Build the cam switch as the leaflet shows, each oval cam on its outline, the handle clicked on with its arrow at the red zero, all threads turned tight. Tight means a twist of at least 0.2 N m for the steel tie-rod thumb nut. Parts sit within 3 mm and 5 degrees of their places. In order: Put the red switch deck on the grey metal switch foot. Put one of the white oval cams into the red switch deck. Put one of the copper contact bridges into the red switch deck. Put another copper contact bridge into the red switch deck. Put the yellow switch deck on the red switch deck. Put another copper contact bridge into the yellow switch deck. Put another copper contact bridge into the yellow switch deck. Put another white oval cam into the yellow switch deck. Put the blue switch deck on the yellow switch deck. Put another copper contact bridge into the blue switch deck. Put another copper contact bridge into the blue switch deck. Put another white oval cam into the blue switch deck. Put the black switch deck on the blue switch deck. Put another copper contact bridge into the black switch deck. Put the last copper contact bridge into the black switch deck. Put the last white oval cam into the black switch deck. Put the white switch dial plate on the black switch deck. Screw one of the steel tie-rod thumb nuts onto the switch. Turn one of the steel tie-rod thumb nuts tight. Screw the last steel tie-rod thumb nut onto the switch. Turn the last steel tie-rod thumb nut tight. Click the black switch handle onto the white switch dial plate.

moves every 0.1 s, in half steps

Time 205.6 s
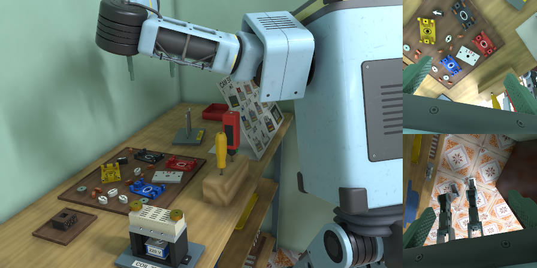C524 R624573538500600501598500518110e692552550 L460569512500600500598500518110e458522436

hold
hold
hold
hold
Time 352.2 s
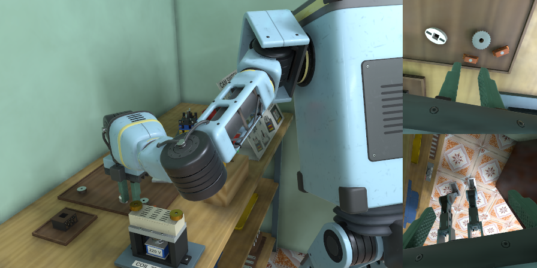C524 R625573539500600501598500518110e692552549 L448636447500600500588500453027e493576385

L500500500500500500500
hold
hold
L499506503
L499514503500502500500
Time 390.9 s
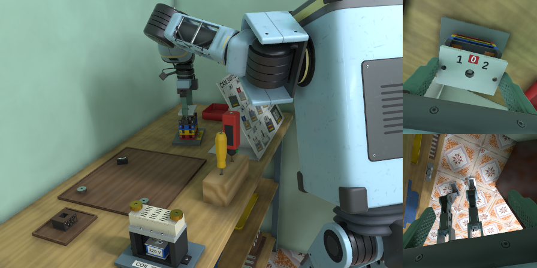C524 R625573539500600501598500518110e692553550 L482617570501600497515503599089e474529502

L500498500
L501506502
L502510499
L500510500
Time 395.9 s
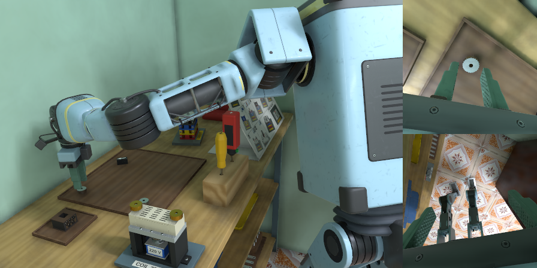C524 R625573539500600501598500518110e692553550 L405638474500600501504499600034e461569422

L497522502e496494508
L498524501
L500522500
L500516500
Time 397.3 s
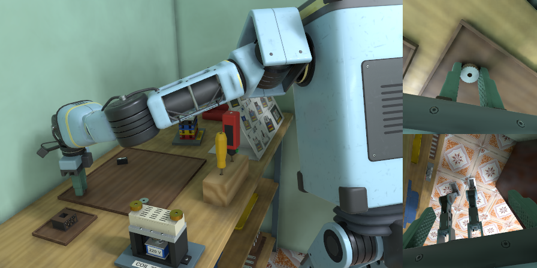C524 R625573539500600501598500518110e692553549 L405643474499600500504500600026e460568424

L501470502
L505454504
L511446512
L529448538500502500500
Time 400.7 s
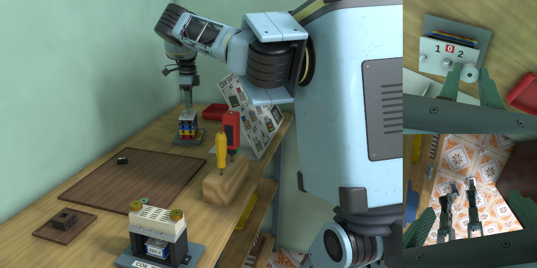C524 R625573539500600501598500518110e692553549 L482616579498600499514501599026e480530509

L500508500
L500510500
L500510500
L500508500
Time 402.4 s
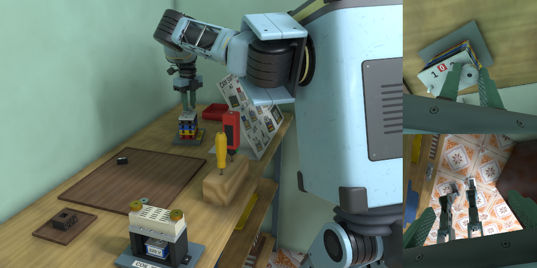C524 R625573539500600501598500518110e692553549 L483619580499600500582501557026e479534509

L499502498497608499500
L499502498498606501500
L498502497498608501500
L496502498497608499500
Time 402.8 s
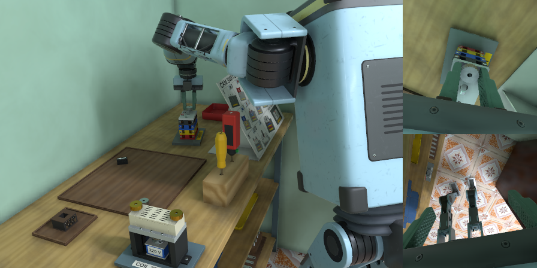C524 R625573539500600501598500518110e692553549 L483619580498600500598502481026e478536508

L496502498496606501500
L496502498498608501500
L496502498498608501500
L494502499497608499500
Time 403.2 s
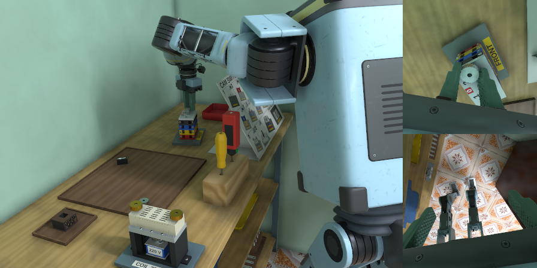C524 R625573539500600501598500518110e692553549 L483619580499600500554501416026e477537508

L494502499497606499500
L494502499498606501500
L494502499498608501500
L493502500498608501500
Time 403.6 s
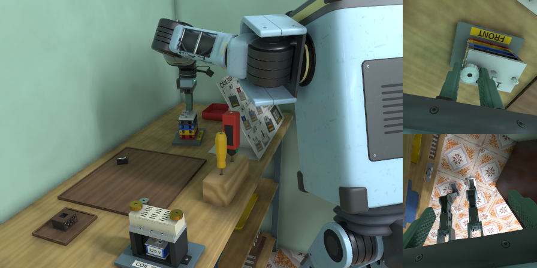C524 R625573539500600501598500518110e692553549 L483619579499600499478499403026e477539507

L493502500498606501500
L493502500498606501500
L494502502498606501500
L494502502498606501500
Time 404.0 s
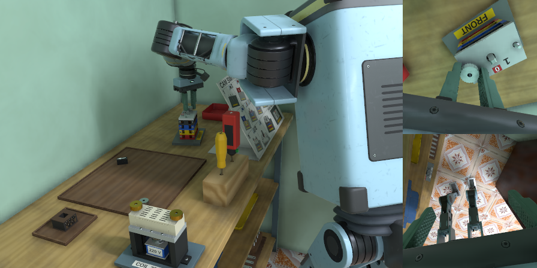C524 R625573539500600501598500518110e692553549 L483619579499600499415498448026e476540507

L494502502498602501500
L494502502500564500500
L496502501500524500500
hold
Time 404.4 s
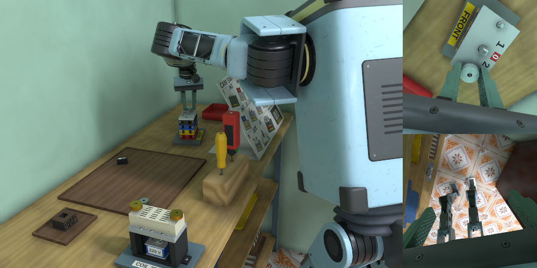C524 R625573539500600501598500518110e692553549 L483619579499600499401499485026e476541507

hold
L500500500500500500500
hold
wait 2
L498500501500500500506
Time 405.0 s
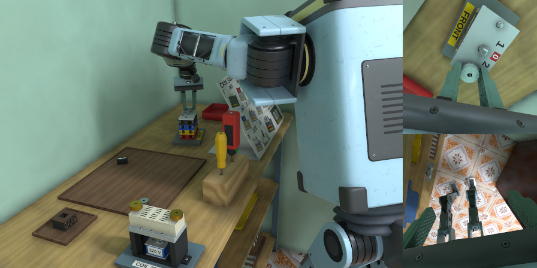C524 R625573539500600501598500518110e692553549 L483619579499600499401499485026e476541507

hold
hold
hold
L502500499500496500500
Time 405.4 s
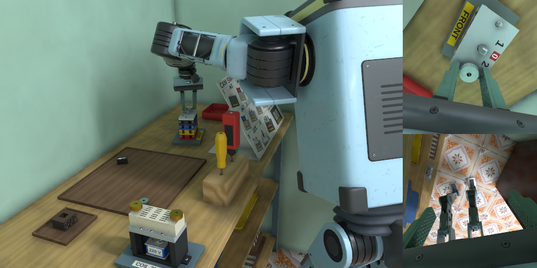C524 R625573539500600501598500518110e692553549 L483619579499600499401499485032e476541507

L500500500501464502500e506484505
L498502501501424502500
L497500502501402502500
L497502499501390502500
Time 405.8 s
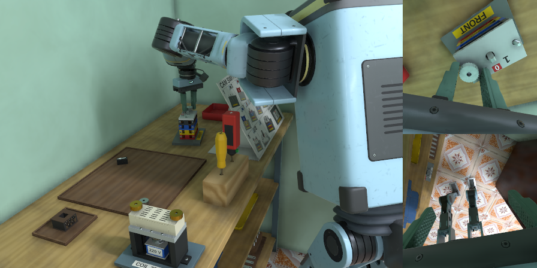C524 R625573539500600501598500518110e692553549 L482619579498600499425498434032e477538508

L500498500503386501500
L500500500503384501500
L500500500501388502500
L500500500501392502500
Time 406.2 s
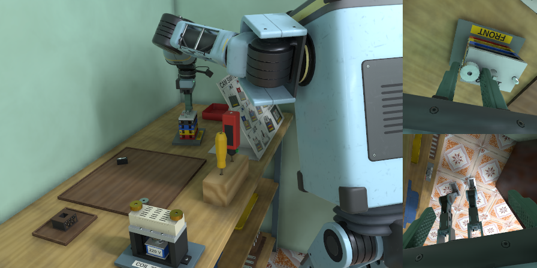C524 R625573539500600501598500518110e692553549 L482619579498600499500499400032e478536508

L501498502503392501500
L500500500503390501500
L500500500502386499500
L500500500502386499500e502498503
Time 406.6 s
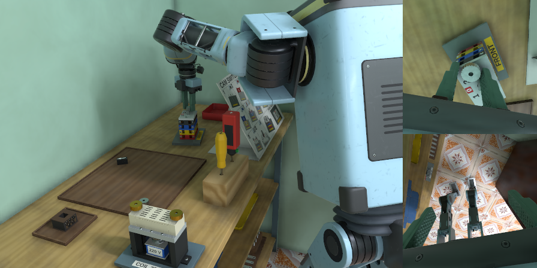C524 R625573539500600501598500518110e692553549 L482619579498600499574501433032e479534509

L500500500501384502500
L500500500501384502500
L501498502503384501500
L500500500503384501500
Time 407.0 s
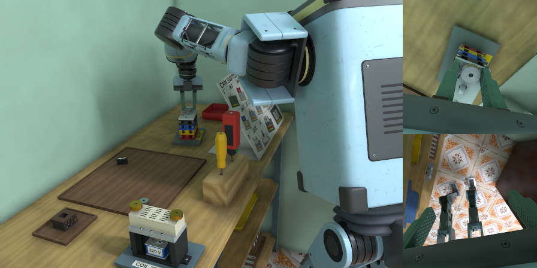C524 R625573539500600501598500518110e692553549 L482619579498600499599502512032e480532510

L500500500503384501500
L500500500503386501500
L502502499502384499500
L502500499502384499500
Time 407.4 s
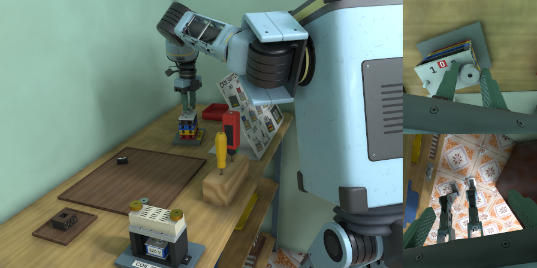C524 R625573539500600501598500518110e692553549 L483619579498600499555501583032e482530511

L500500500501384502500e508492504
L500500500501384502500e503498501
L500500500503384501500
L498498501503386501500e498500497
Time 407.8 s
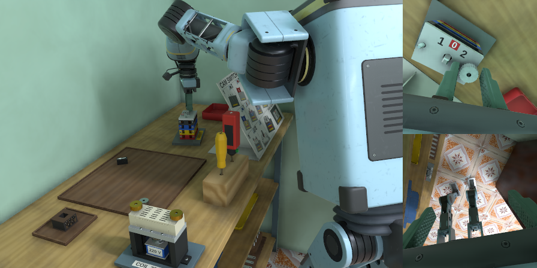C524 R625573539500600501598500518110e692553549 L483619579498600499473500596032e483528511

L500502500503386501500
L499502498503382501500e497502499
L501498502503402501491
L500500500500446500500
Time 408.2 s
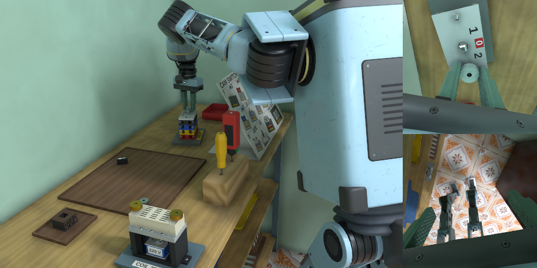C524 R625573539500600501598500518110e692553549 L483619579498600499414499551026e483528511

L498500501500484500500
hold
hold
hold
L498500501500544500500
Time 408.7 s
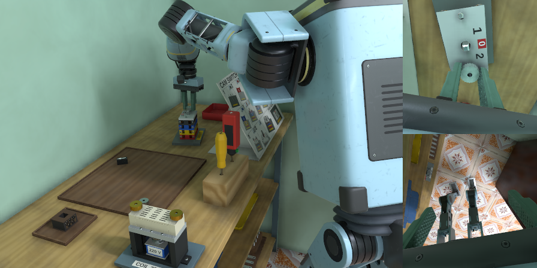C524 R625573539500600501598500518110e692553549 L483619579498600499413499549026e483528512

L497500502500588500500
L498500501498606501500
L497500499498608501500
L497500499497608499500
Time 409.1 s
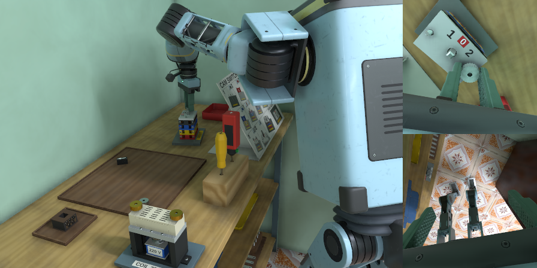C524 R625573539500600501598500518110e692553549 L483619579498600499466500594026e481530510

L497500499497608499500
L497500499499608498500
L497500499497606499500
L497500499497608499500
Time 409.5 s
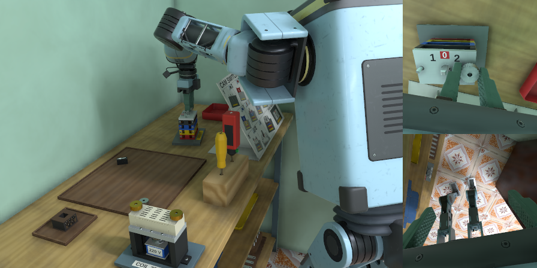C524 R625573539500600501598500518110e692553549 L483619579498600499544501590026e480533509

L497502499497606499500
L497502499497606499500
L497502499498608501500
L497502499498606501500
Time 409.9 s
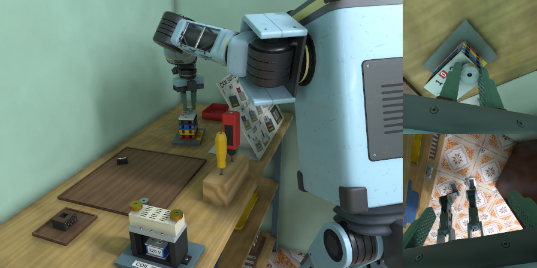C524 R625573539500600501598500518110e692553549 L483619579498600500595502532026e478535509

L497502499497608499500
L497502499497608499500
L497502499498608501500
L497502499498608501500
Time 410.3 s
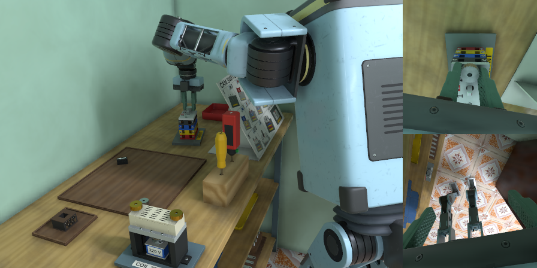C524 R625573539500600501598500518110e692553549 L483619579499600500589501455026e477537508

L494502499497608499500
L494502499497606499500
L494502499498606501500
L496502501498608501500
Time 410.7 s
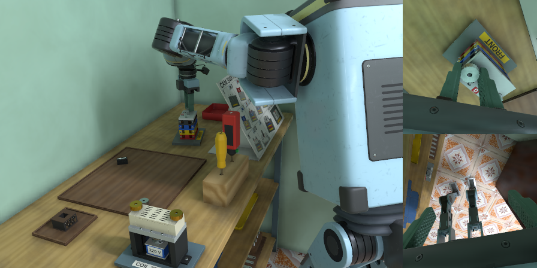C524 R625573539500600501598500518110e692553549 L483619579499600499530500405026e477539508

L496502501498608501500e495514496
L496502501498606501500
L496502501498604501500
L496502501497606499500
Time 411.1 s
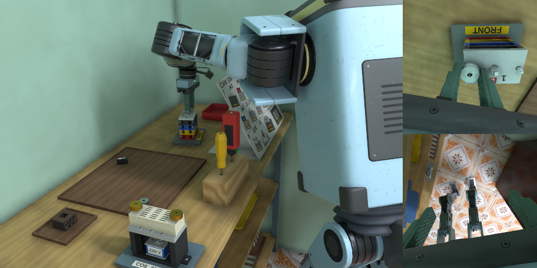C524 R625573539500600501598500518110e692553549 L483619579498600500453499412026e476541507

L496502501497606499500
L496502501498606501500
L496502501498600501500
L496502501498562501500
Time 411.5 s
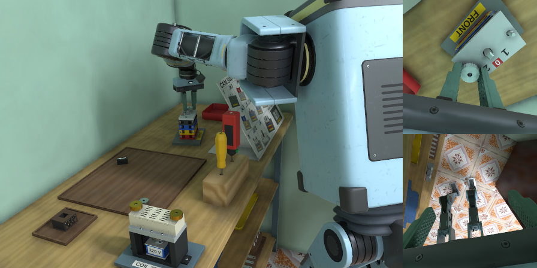C524 R625573539500600501598500518110e692553549 L483619579498600499405498469026e476541507

L496502501500524500500
hold
hold
L500500500500500500500
hold
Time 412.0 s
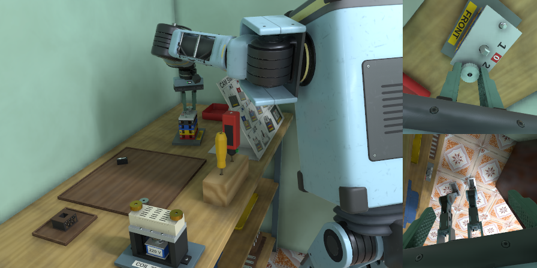C524 R625573539500600501598500518110e692553549 L483619579499600499402499480026e476542507

hold
hold
L498500501500500500507
hold
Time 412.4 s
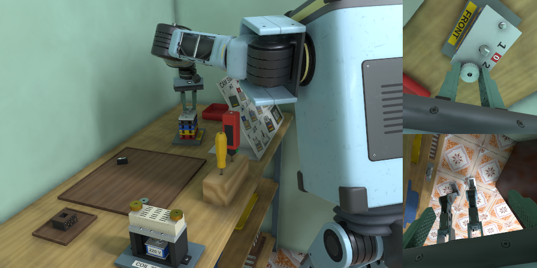C524 R625573539500600501598500518110e692553549 L483619579499600499402499480033e476542507

hold
hold
L502500499500496500500
L500500500501464502500e505484504
L497502499501422502500
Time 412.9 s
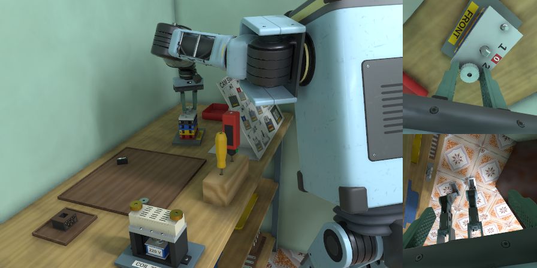C524 R625573539500600501598500518110e692553549 L483619579499600499405498470033e476540507

L498500501501398502500
L500502500501390502500
L500498500503386501500
L499500498503386501500
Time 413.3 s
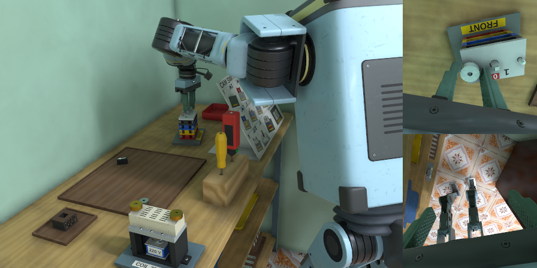C524 R625573539500600501598500518110e692553549 L483619579498600499455499411033e477538508

L500500500503386501500
L500500500501386502500
L500500500500388500500
L501500502502390499500
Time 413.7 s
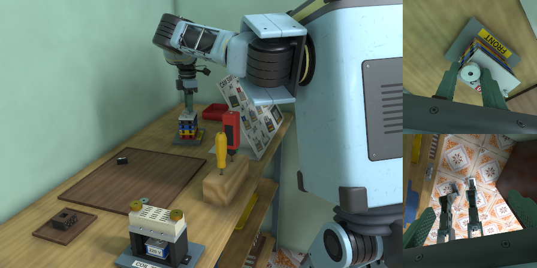C524 R625573539500600501598500518110e692553549 L482619579498600499538500407033e478536509

L500500500503390501500e501496502
L500500500503388501500
L500500500501386502500
L500500500501386502500
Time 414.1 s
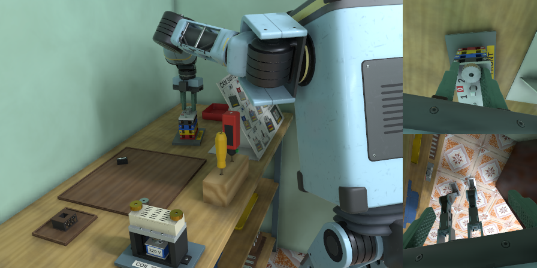C524 R625573539500600501598500518110e692553549 L482619579498600499594502465033e479534509

L500500500503384501500
L500500500503386501500
L500500500502386499500
L500500500502386499500
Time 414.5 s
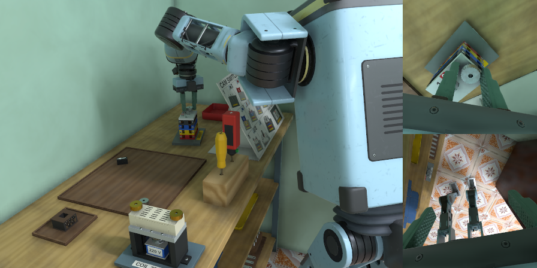C524 R625573539500600501598500518110e692553549 L482619579498600499588502548033e480532510

L500498500503384501500
L500500500501386502500
L502500499501386502500
L500500500503386501500
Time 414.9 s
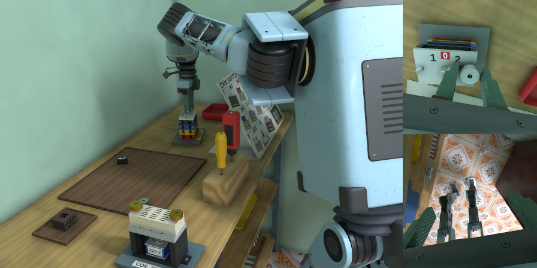C524 R625573539500600501598500518110e692553549 L482619579498600499520502598033e483529511

L500500500503388501500e501498502
L500500500503386501500
L500500500503386501500e498502501
L501500502503386501500e497504499
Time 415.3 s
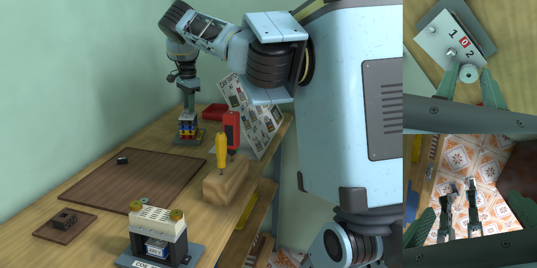C524 R625573539500600501598500518110e692553549 L483619579498600500440499580033e483529511

L499502498500410500490
L500500500500454500500
hold
hold
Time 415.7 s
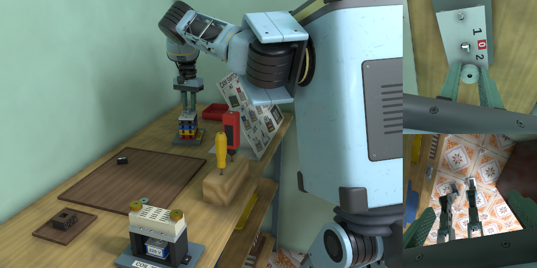C524 R625573539500600501598500518110e692553549 L483620579498600499413499549026e483529512

hold
hold
L497498502500546500500
L497498502500590500500
L498498501500608500500
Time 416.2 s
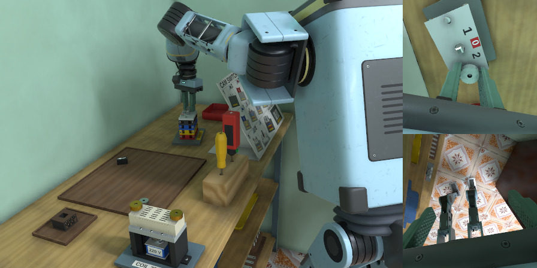C524 R625573539500600501598500518110e692553549 L483620579498600499432499574026e482530511

L498498501499608498500
L498498501497608499500
L498498501497608499500
L498498501497608499500
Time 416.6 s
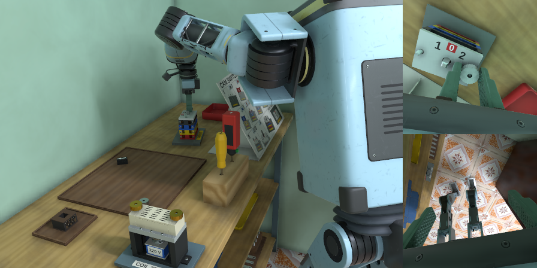C524 R625573539500600501598500518110e692553549 L483620579498600499506501600026e480532510

L498498501497606499500
L498500501497606499500
L497500499499606498500
L497500499500606500500
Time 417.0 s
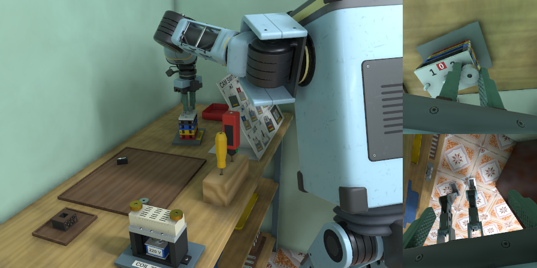C524 R625573539500600501598500518110e692553549 L483620580499600499575501566026e479535509

L497500499498606501500
L497500499498606501500
L496500498497608499500
L496500498497606499500
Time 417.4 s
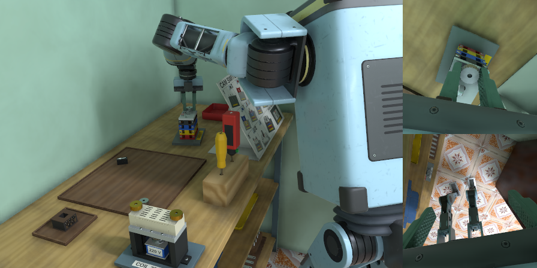C524 R625573539500600501598500518110e692553549 L483620580499600500600501492026e478537508

L496500498498606501500
L496500498498606501500
L496500498498606501500
L494500499498608501500
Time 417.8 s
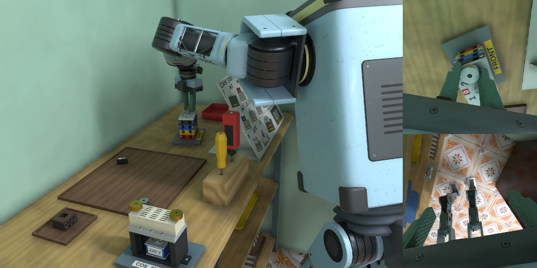C524 R625573539500600501598500518110e692553549 L483620580499600500565501424026e477538508

L494500499498608501500
L494500499498606501500
L494500499498606501500
L494500499498606501500
